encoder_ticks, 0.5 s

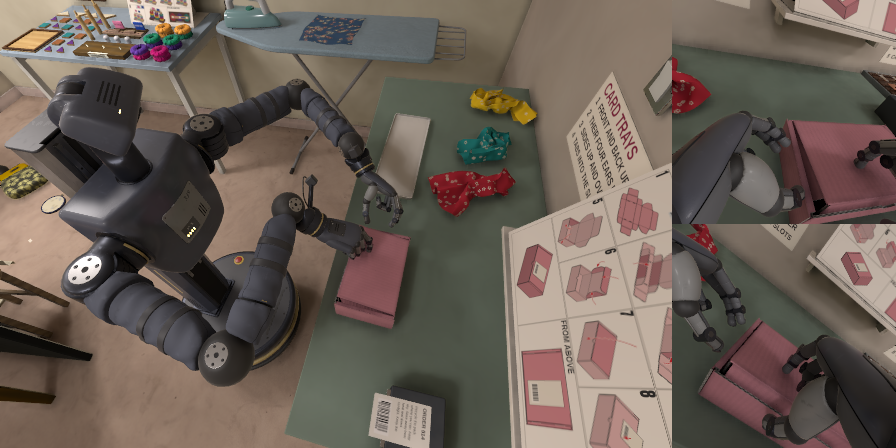R joints 89 15 -82 107 42 -92 85, 546 45 899, 20 6 -98, 98 5 21, 36, tips 15 12 124, 15 82 125, 7 44 67, -10 41 60, -22 41 54. L joints 81 61 -81 107 79 -35 74, 589 150 889, 4 -77 -64, -99 -10 6, 50, tips 16 -17 124, 23 -82 125, 6 -82 125, -10 -40 64, -21 -39 58. Torso joints 528. Base. Camera 643 -344 1605, -19 53 -83, 96 26 -6
3057,2223,1117,3266,2529,1001,3017,36,15,12,124,15,82,125,7,44,67,-10,41,60,-22,41,54,2964,2746,1121,3269,2949,1650,2889,50,16,-17,124,23,-82,125,6,-82,125,-10,-40,64,-21,-39,58,528,0,0,2048

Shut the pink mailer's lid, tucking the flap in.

3062,2217,1173,3168,2708,986,2927,38,15,11,124,15,81,126,6,44,67,-10,41,60,-22,41,55,2979,2761,1133,3257,3008,1628,2819,51,15,-16,124,24,-80,125,6,-79,125,-10,-40,67,-21,-39,59,528,0,0,2048
